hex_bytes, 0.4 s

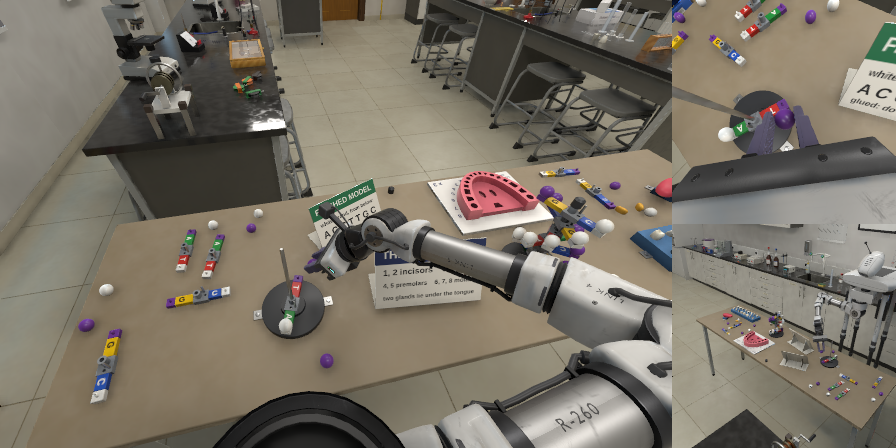R -50 540 403, -60 76 25, 41 2 91, 28. Base. Head -13 46. Camera 653, 0 72 70, 100 0 0

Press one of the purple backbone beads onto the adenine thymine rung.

7EB7B593C81A7FF7E9C61800800800800800
